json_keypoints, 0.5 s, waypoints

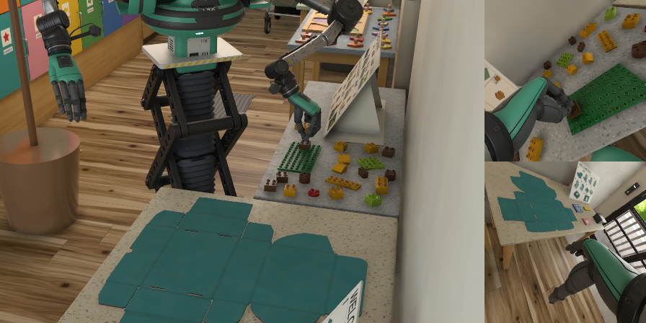R 330 -461 240, 0 0 -100, 100 0 0, 96, tips 15 -12 123, 21 106 124, 4 106 125, -13 107 122, -28 104 102. L 346 221 50, 1 -1 -100, -68 -74 0, 0, tips 15 -42 124, 24 -51 126, 6 -51 124, -10 -41 60, -22 -41 54. Base. Camera 1892 -762 843, -81 40 -44, 44 90 2
{"right": {"points": [329.6, -460.5, 360.4, 271.5, -460.5, 240.5, 387.5, -460.5, 240.4], "thumb": [14.9, -12.0, 123.1], "index": [21.1, 105.6, 124.2], "middle": [3.9, 106.3, 125.3], "ring": [-12.6, 106.7, 121.6], "little": [-28.2, 104.4, 102.2]}, "left": {"points": [345.6, 221.9, 169.5, 339.5, 213.4, 49.5, 353.0, 228.2, 49.5], "thumb": [14.7, -42.3, 123.5], "index": [24.3, -50.9, 125.6], "middle": [5.7, -50.8, 124.3], "ring": [-9.6, -40.9, 60.4], "little": [-21.6, -40.5, 54.5]}, "base": [0.0, 0.0, 0.000]}

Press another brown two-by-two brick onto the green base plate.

{"right": {"points": [329.0, -460.8, 360.6, 271.1, -460.7, 240.6, 387.1, -460.7, 240.6]}, "left": {"points": [346.0, 222.8, 197.3, 339.8, 214.3, 77.4, 353.3, 229.0, 77.3], "thumb": [15.1, -45.1, 122.5], "index": [23.4, -48.7, 124.6], "middle": [6.3, -50.5, 124.1], "ring": [-9.7, -41.0, 60.7], "little": [-21.3, -40.6, 54.6]}, "base": [-0.1, 0.2, 0.000]}
